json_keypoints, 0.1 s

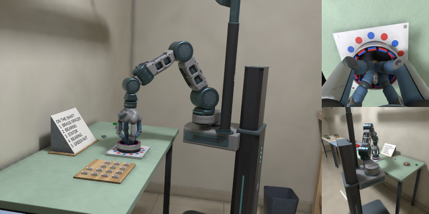R 314 451 56, 1 0 -100, 79 -61 0, 6, tips 0 -13 155, 12 0 155, 0 12 155, -13 0 155. Base. Camera -429 1643 456, 43 -89 -16, -89 -45 5
{"arm": {"points": [313.5, 450.6, 176.1, 304.1, 458.6, 56.1, 324.6, 442.9, 56.2], "thumb": [0.0, -12.5, 155.1], "index": [12.0, 0.0, 154.8], "middle": [0.0, 12.3, 154.9], "ring": [-12.9, 0.0, 154.9]}, "base": [0.0, 0.0, 0.000]}

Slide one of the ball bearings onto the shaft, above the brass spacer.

{"arm": {"points": [314.5, 450.5, 163.0, 307.1, 456.3, 43.0, 323.0, 444.1, 43.0], "thumb": [0.0, -4.5, 151.1], "index": [-2.0, 0.0, 146.8], "middle": [0.0, -1.6, 146.9], "ring": [1.1, 0.0, 146.9]}}
